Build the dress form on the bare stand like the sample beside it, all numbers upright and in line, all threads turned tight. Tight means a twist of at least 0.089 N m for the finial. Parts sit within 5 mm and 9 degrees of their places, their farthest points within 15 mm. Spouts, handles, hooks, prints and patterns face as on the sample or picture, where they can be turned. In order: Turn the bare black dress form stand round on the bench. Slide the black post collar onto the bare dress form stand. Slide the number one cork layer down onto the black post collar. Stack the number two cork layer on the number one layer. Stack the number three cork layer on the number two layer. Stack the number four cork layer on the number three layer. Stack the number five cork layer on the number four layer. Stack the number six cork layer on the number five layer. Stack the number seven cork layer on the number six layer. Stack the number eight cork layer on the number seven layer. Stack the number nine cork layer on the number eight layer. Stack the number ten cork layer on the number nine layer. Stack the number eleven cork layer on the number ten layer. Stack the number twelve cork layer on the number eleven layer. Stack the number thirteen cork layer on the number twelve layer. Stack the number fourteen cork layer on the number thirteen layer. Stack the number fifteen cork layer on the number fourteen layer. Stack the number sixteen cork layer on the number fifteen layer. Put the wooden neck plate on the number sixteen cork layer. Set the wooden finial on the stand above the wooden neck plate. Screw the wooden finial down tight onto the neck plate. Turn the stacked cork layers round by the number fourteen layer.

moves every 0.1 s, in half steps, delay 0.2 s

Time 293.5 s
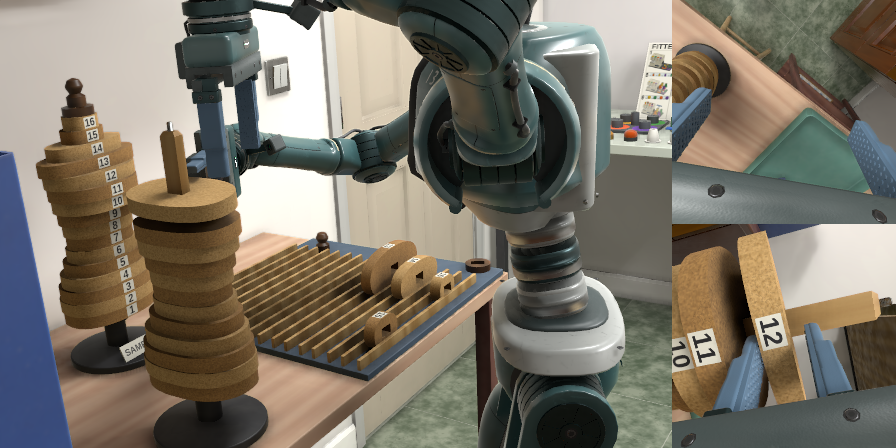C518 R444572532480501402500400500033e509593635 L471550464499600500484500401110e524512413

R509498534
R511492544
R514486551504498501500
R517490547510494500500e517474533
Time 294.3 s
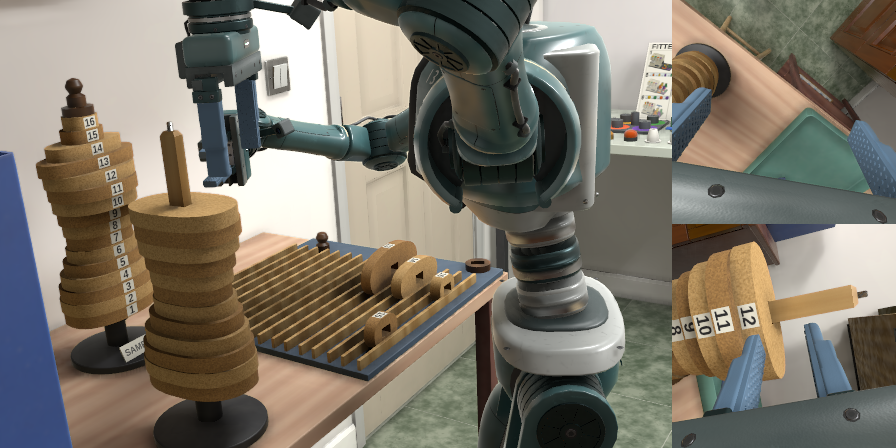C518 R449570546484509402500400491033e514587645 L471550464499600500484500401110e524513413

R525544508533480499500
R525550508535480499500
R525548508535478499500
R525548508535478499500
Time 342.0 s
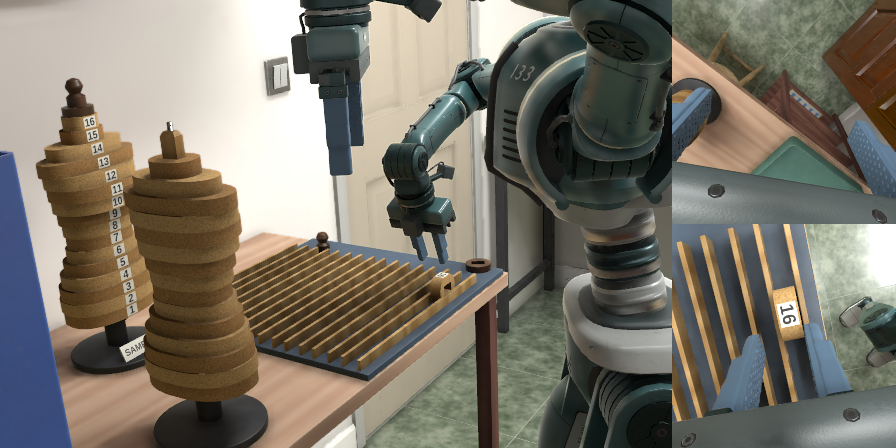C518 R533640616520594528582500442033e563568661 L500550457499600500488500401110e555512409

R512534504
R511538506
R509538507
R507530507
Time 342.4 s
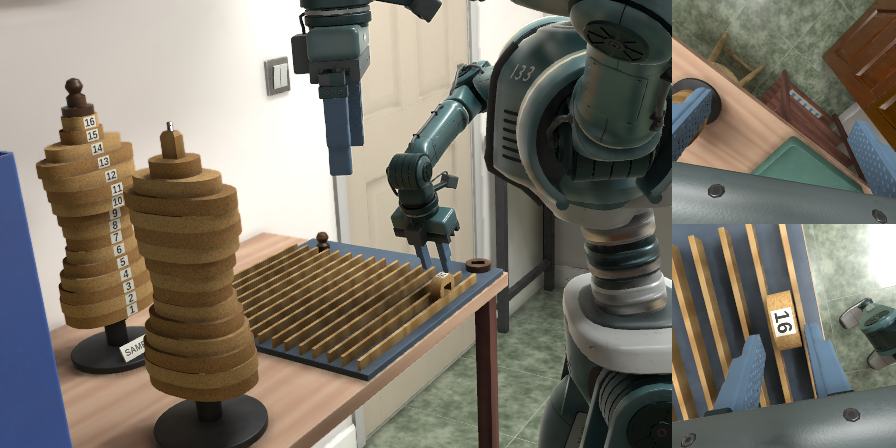C518 R535646616520594528582500442033e564570661 L500550457499600500488500401110e555512409

R503520505
hold
R500502500
hold
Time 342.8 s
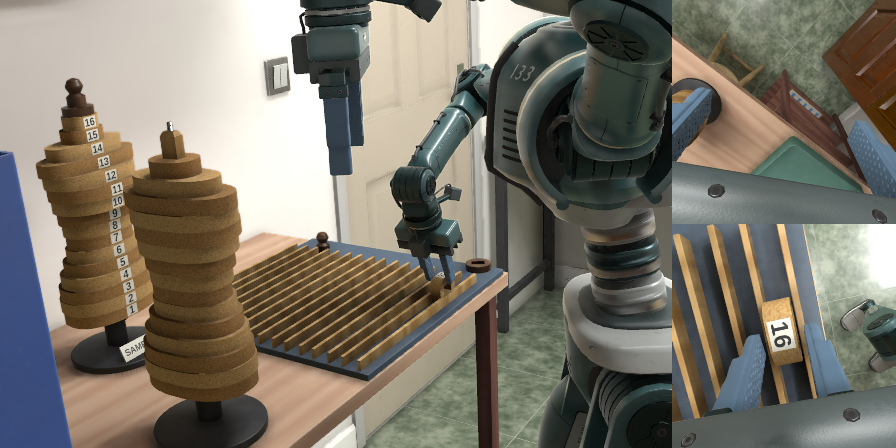C518 R536651617520594528582500442033e564571660 L500550457499600500488500401110e555512409

hold
R500500500502500500467
hold
hold
hold
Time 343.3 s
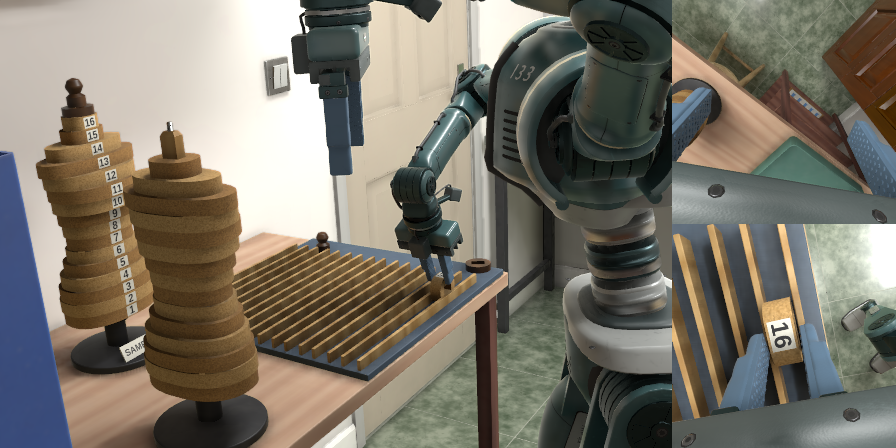C518 R536651617520594528582500442021e564571660 L500550457499600500488500401110e555512409

R500496500498500500500
R500486498496500499500
R498472498494504499500
R497456495490508498500
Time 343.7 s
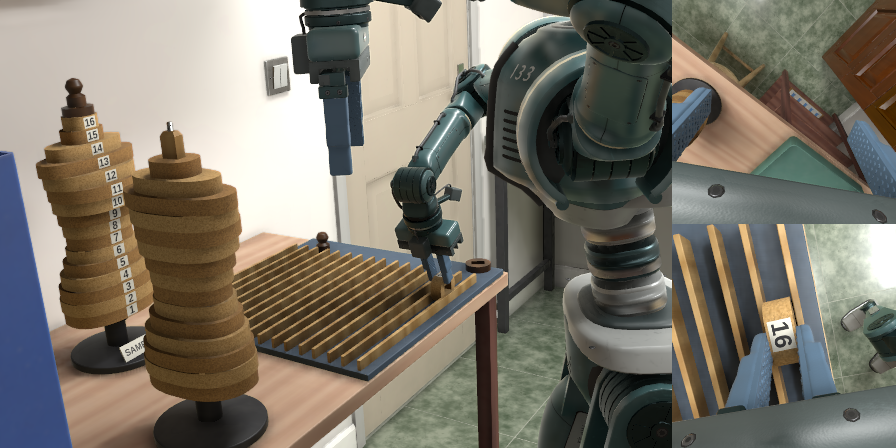C518 R536649617520594527582499442021e565570661 L500550457499600500488500401110e555512409

R492440487486512498500
R484426475482516497500
R471420463478518499500
R459422451474522500500e484474499
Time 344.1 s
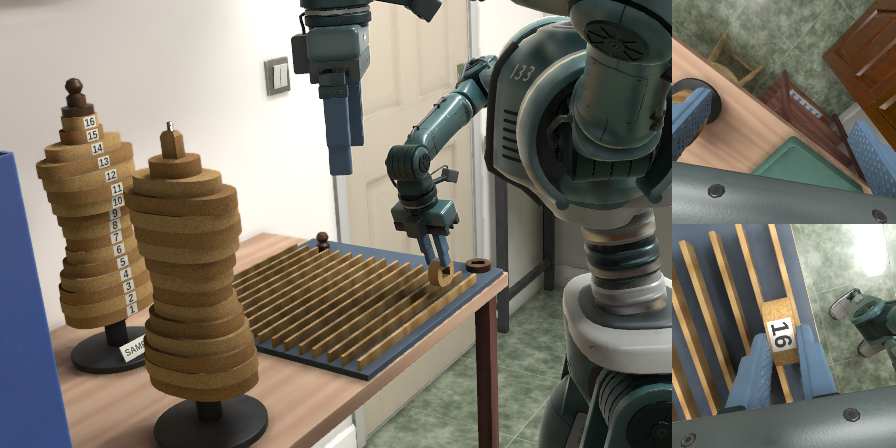C518 R534635614523596514576491435021e568565662 L500550457499600500488500401110e555512409

R451428440474524500500e466482495
R442432430472526500500
R437436425472528500500
R435436425472528500500
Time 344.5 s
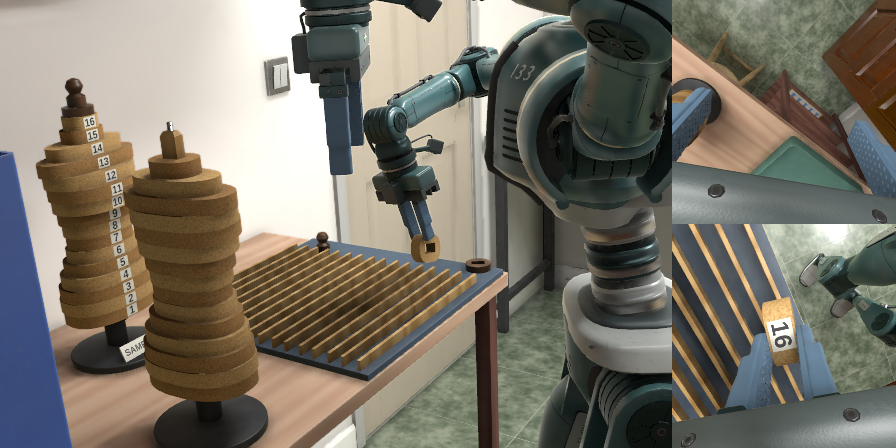C518 R523620600524597491564477426021e562562661 L500550457499600500488500401110e555512408

R437434425472526500500
R437432427469526501500
R436430429469526501500
R436430433470524499500
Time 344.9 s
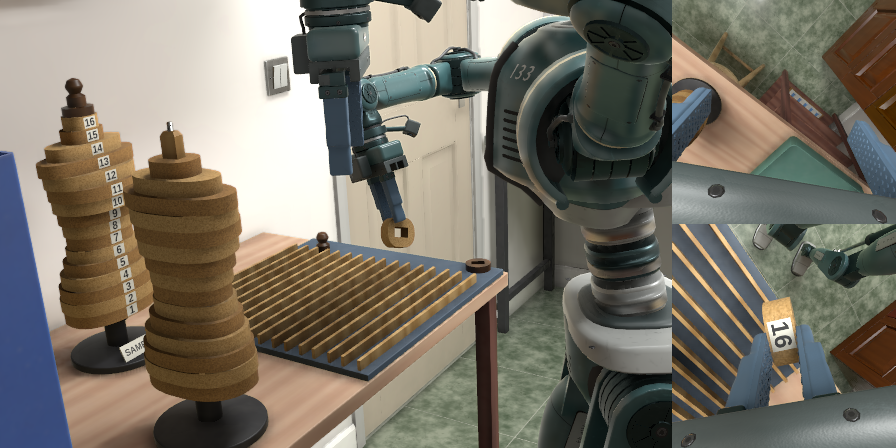C518 R511606585521592467549461422021e552562658 L500550457499600500488500401110e555512408

R435426435468522497500
R437420437468522497500
R438418442466520497500e459490477
R438416444466520497500
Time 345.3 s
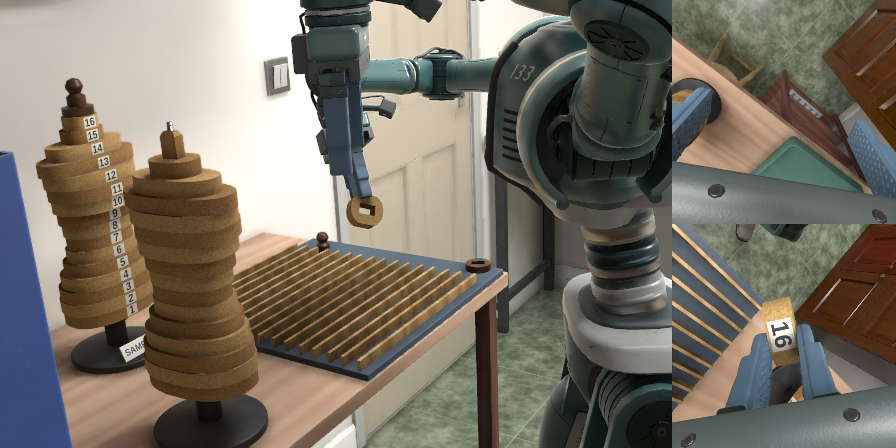C518 R499592573517583447537445425021e543561654 L500550457499600500488500401110e555512408

R436416443466520495500
R436414443466520495500
R436414445466518497500
R436414445466520497500
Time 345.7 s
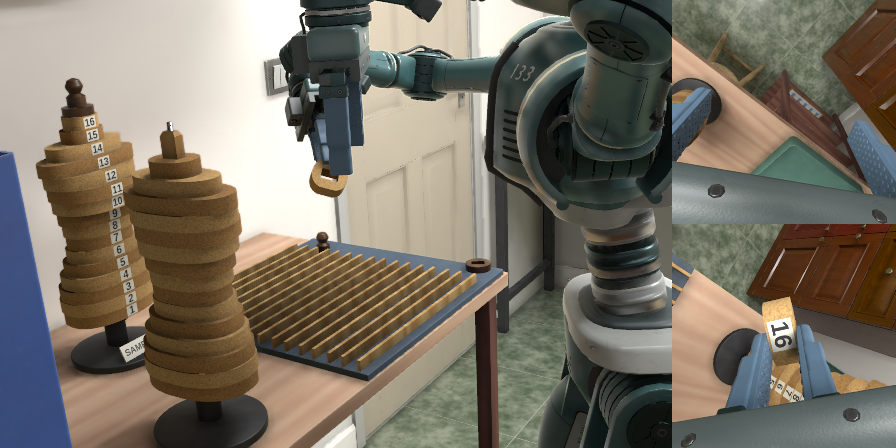C518 R487574561512567427525427436021e535560648 L500550457499600500488500401110e555512409

R434416445466520497500e464494470
R432420443466520497500e465494468
R428428442466518497500
R425436439466518495500
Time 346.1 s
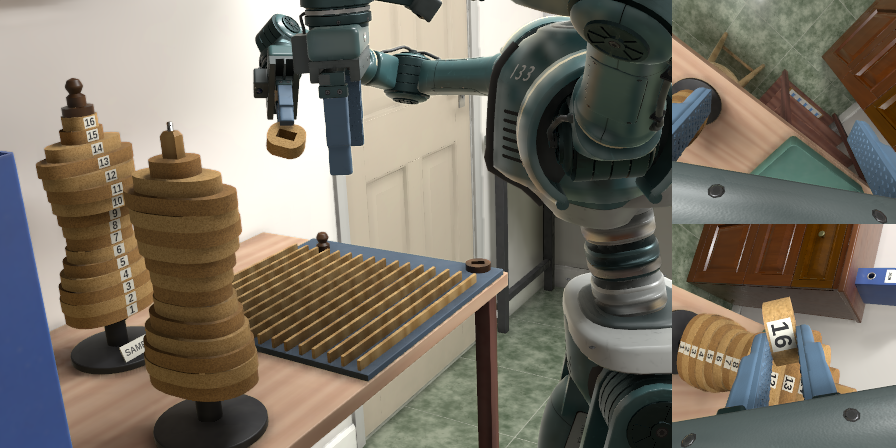C518 R472554548502545411513411456021e527559641 L500550457499600500488500401110e555512409

R421444437464518494500
R417450436464518496500
R420464441466518497500
R427478448468518495500
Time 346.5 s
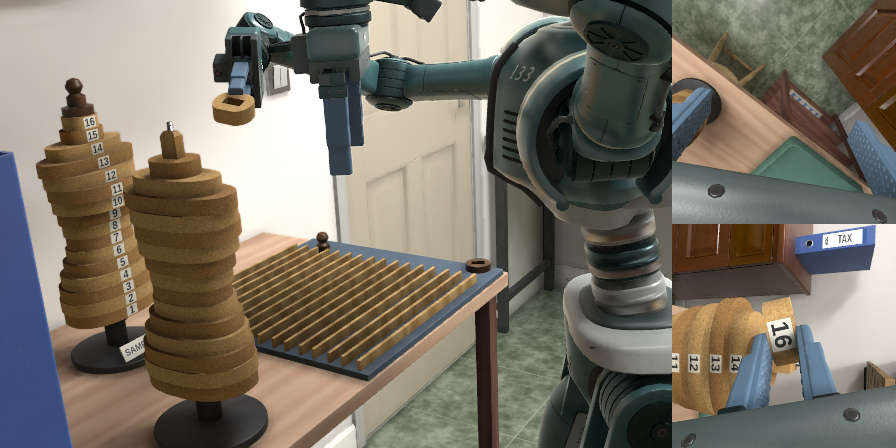C518 R455542534492521403505403478021e517561630 L500550457499600500488500401110e555512409

R442492458472516496500
R458502471478514497500e490522474
R477510482484510497500
R489514492490506498500
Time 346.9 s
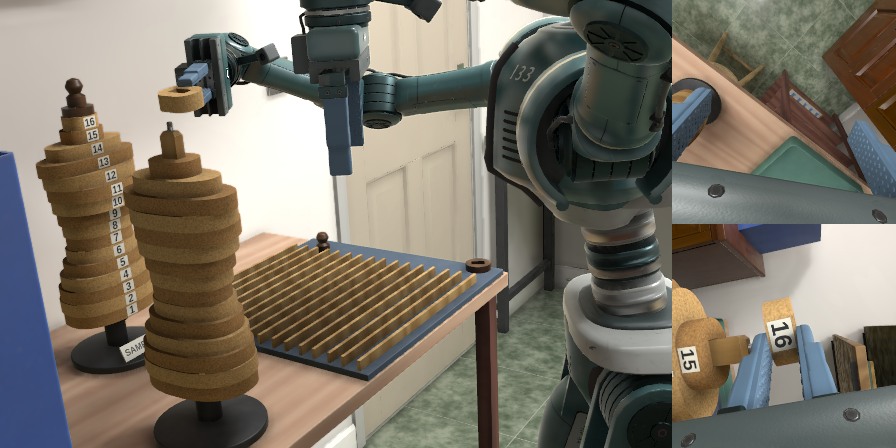C518 R445541526482504402500400496021e513566620 L500550457499600500488500401110e555512409

R496512497494504501500
hold
R502502500500500500500
hold
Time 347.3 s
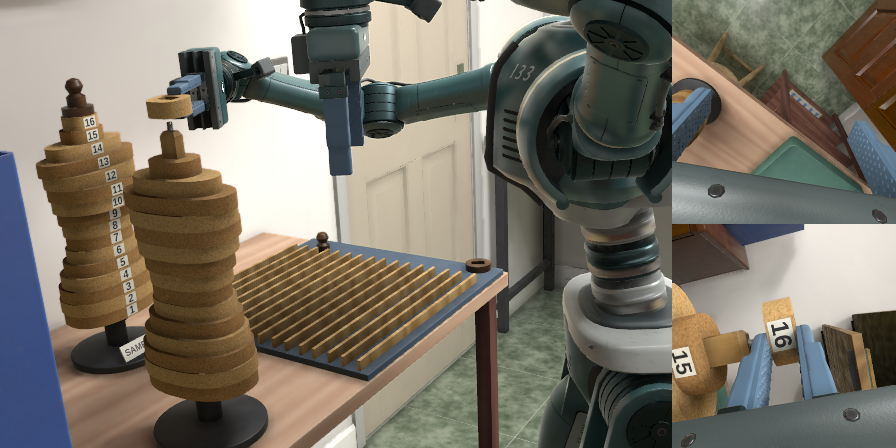C518 R444543526480500402500400500021e513569620 L500550457499600500488500401110e555512408

R500500500
R498502502
R496504501500498500500
R496506501500496500500
R496508501
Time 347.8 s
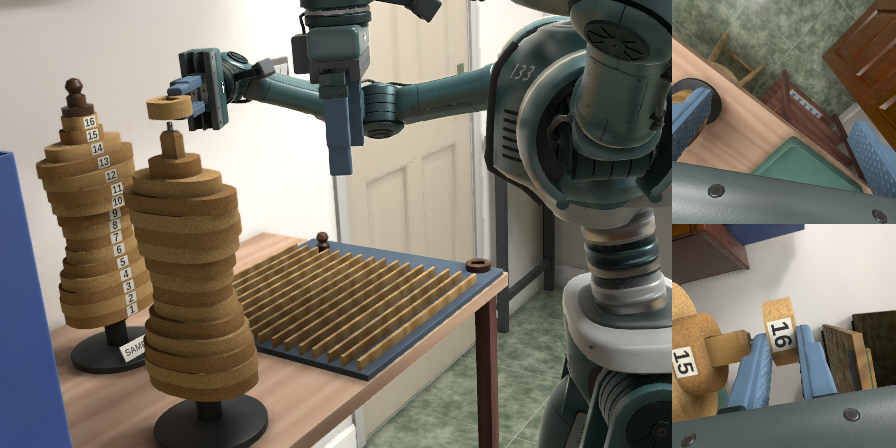C518 R443543526480500402500400500021e513569620 L500550457499600500488500401110e555512408

R498510502
R500510502
R500510502
R500510500
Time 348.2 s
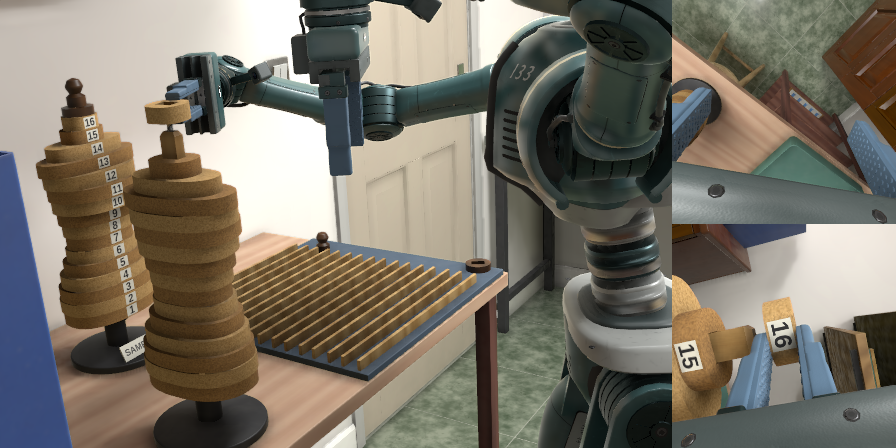C518 R443545526482500402500400500021e513571619 L500550457499600500488500401110e555512408

R500512500
R500512500
R500512500
R500510500
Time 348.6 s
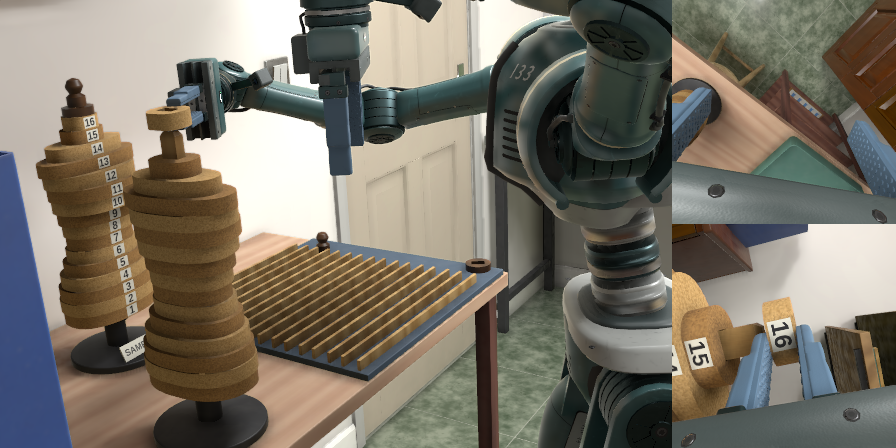C518 R443547526482500402500400500021e513572619 L500550457499600500488500401110e555512408

R500510500
R500510500
R500510500
hold
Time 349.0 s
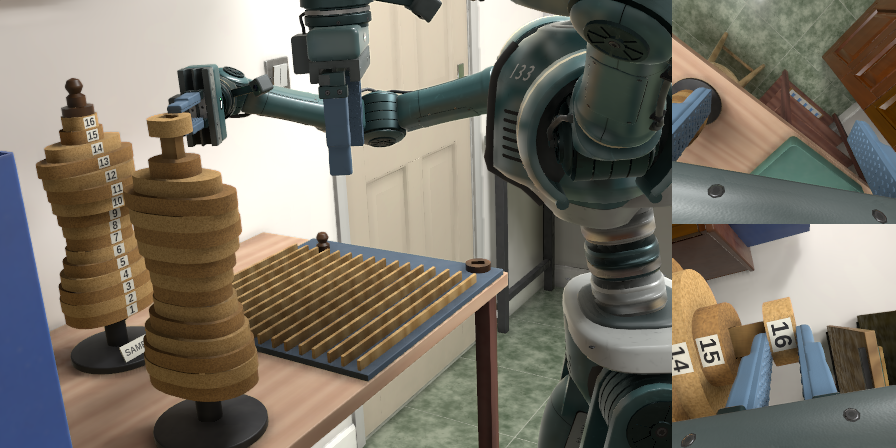C518 R443549526482500402500400500021e514573619 L500550457499600500488500401110e555512408

hold
hold
R500502498
R500506498
R502508498
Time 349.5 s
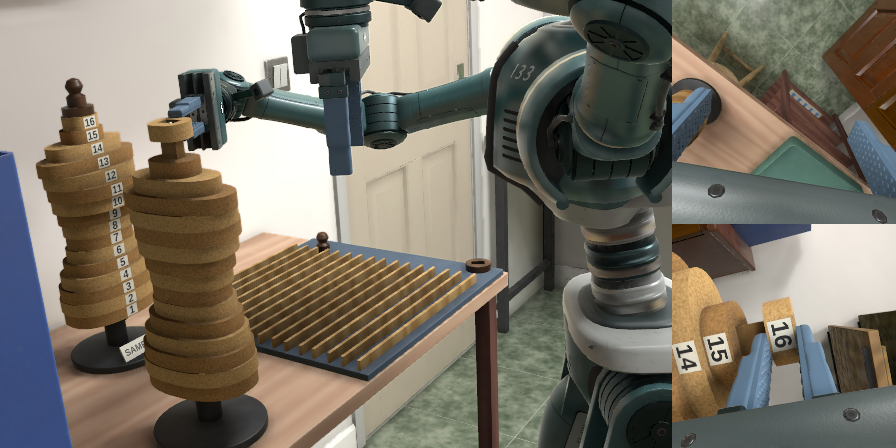C518 R443550526482500402500400500021e514574619 L500550457499600500488500401110e555512408

R502508500
R502504500500498500500
hold
hold
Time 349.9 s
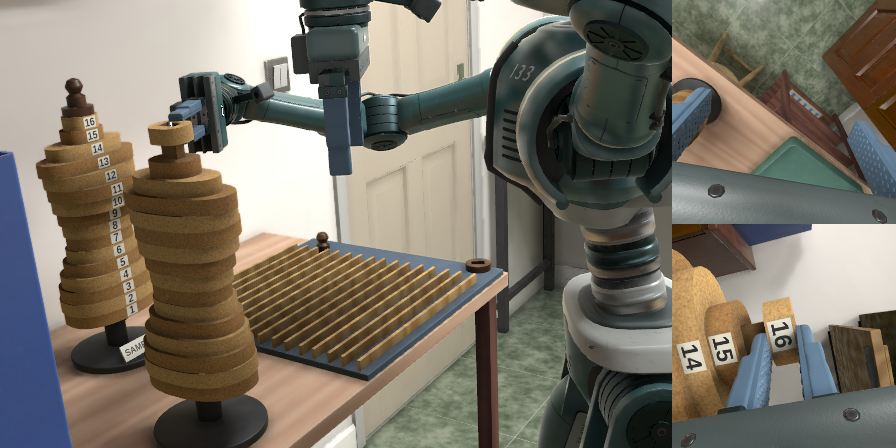C518 R443552526482500402500400500021e514575619 L500550457499600500488500401110e555512408

R500500498500500500512
hold
hold
hold
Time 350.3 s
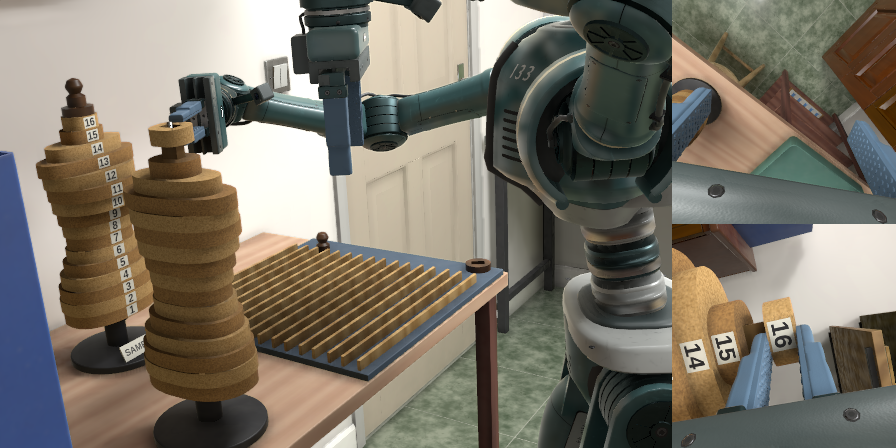C518 R443552526482500402500400500029e514575618 L500550457499600500488500401110e555512408

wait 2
R501500504
R502500512
R504498525
R509498536
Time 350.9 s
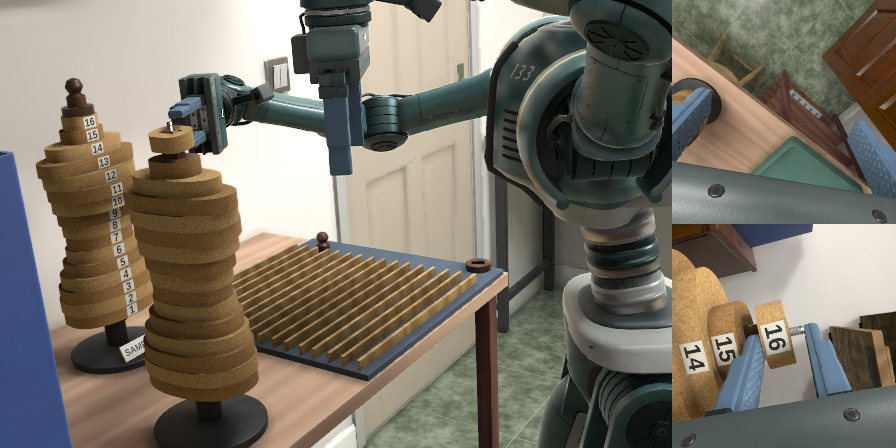C518 R443552527482500402500400500033e514575619 L500550457499600500488500401110e555512408

R513494547502500500500
R518490553506498501500
R529490557512498500500e524476550
R542498555519498497500e533464562
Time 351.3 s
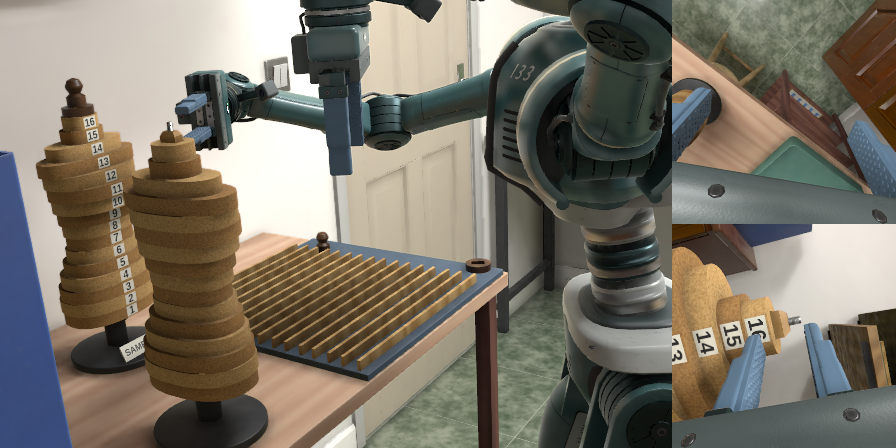C518 R445551536483502402500400498033e518575625 L500550457499600500488500401110e555512408

R558512554527500494500e542464567
R573524552533500493500e550462569
R585536552538502492500
R591546553538504490500
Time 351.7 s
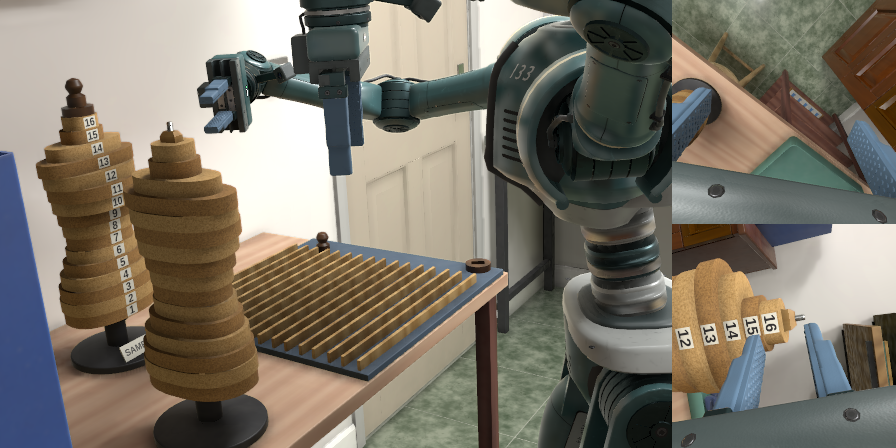C518 R457553548483520404498402480033e526567639 L500550457499600500488500401110e555512408

R593550553538504490500
R593550555538502490500
R590548559540498490500
R589546567540496492500
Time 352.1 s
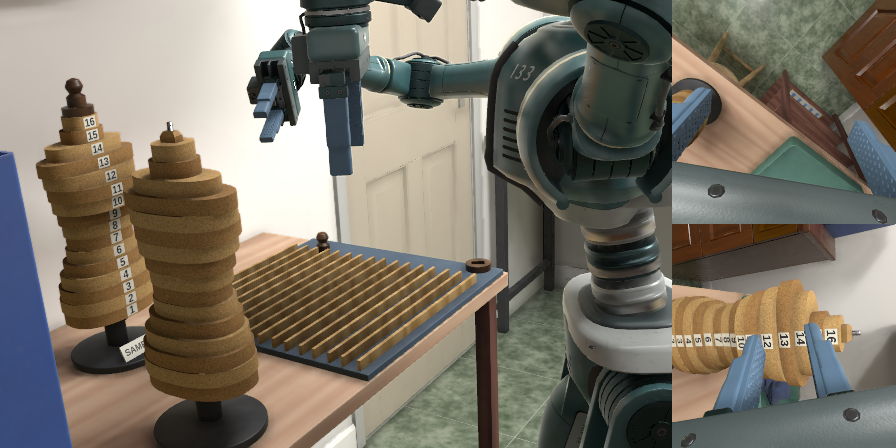C518 R475563559482547413491411454033e541561652 L500550457499600500488500401110e555512408

R587542575539492494500
R584538580539490496500
R582536584537486498500
R581536588537484498500
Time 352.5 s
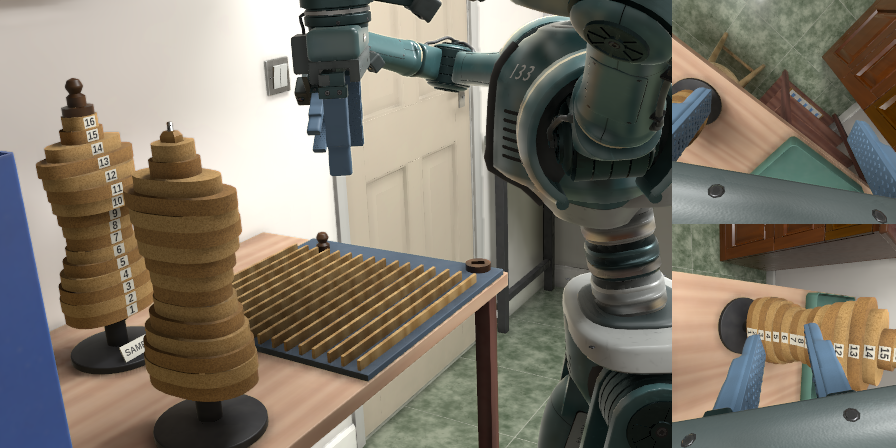C518 R493572574487570429490428431033e555557660 L500550457499600500488500401110e555512408

R581534590539484498500
R581534590539484498500
R579536589537484498500
R577540587533482499500
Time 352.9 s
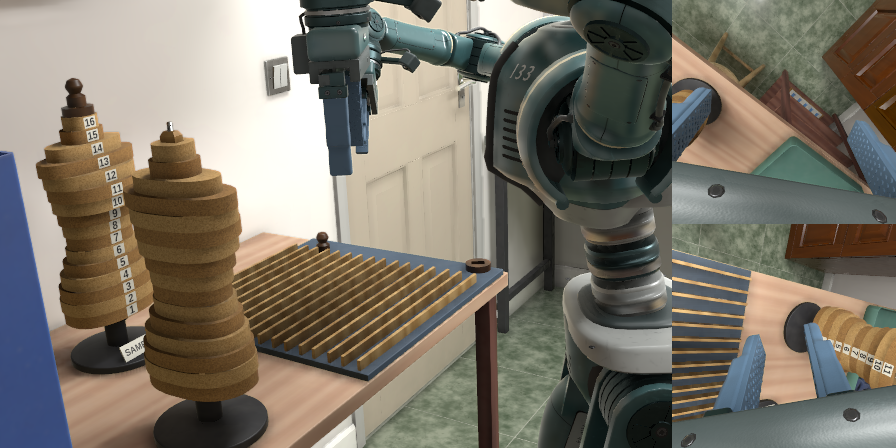C518 R509579593493586450497449414033e572554664 L500550457499600500488500401110e555512408

R574548583528478500500
R570556580522472501500
R565564575516468503500e591490488
R562572571512466502500
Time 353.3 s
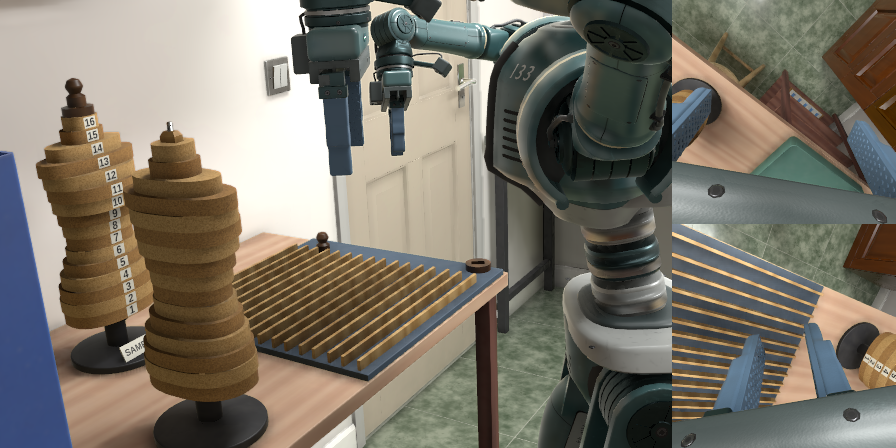C518 R523588608497594466509466406033e591551664 L500550457499600500488500401110e555512408

R560576566512464504500
R560578568510464504500
R558578568509462506500
R558578568511462506500
